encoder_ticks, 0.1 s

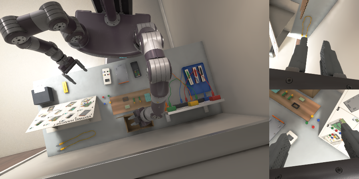R joints 58 8 56 128 -95 -49 147, 265 -194 288, 53 57 -63, 82 -52 23, 94. L joints 11 36 9 106 -109 -38 47, 517 145 323, 31 -53 -79, 87 50 0, 26. Torso joints 931. Base. Camera 424 144 1396, -9 0 -100, -6 100 1
2704,2133,2686,3509,972,1489,3725,94,2175,2461,2146,3256,807,1614,2586,26,931,0,0,2048

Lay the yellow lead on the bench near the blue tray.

2708,2132,2687,3512,970,1490,3722,94,2176,2457,2148,3260,810,1614,2581,26,931,33,-48,2002
